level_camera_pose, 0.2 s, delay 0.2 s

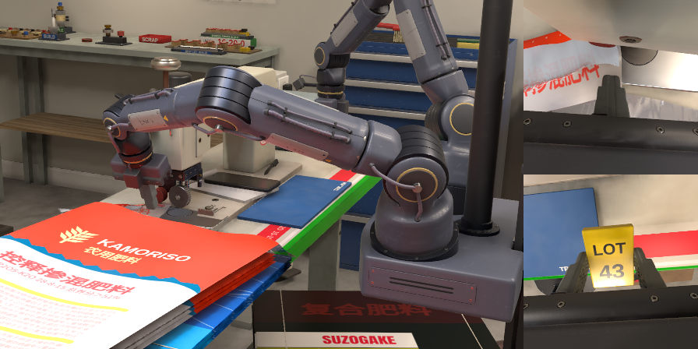R 178 492 2013, 0 100 0, 40 0 92, 54. L -221 536 1642, 16 90 40, 93 0 -37, 0. Base. Camera 586, 1 28 96, 100 -2 0
R545623753500600500540500592054 L445634661516590540593500463000 B500500500

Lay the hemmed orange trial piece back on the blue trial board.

R544623753500600500539500592045 L428632666509589544598501479026
